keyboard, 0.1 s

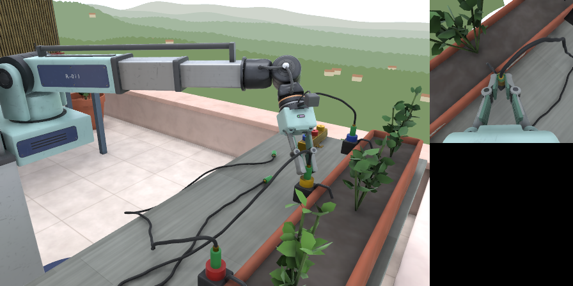R 203 326 636, 14 77 -62, -98 0 -22, 14. Base. Camera 477, 0 39 92, 100 -1 0

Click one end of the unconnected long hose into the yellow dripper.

> z32
